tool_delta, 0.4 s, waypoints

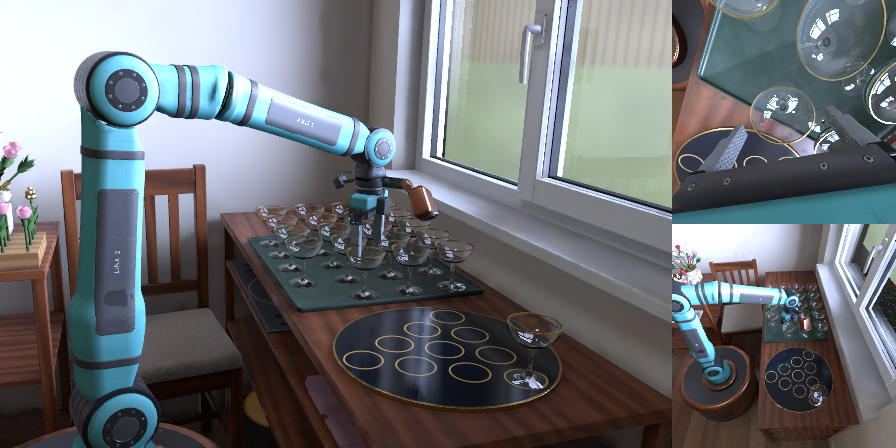R 83 409 1398, 0 100 0, 44 0 90, 110. Base. Camera 1295, 1 25 97, 100 -3 0

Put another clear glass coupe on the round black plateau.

R500500521500500500500 B500500500
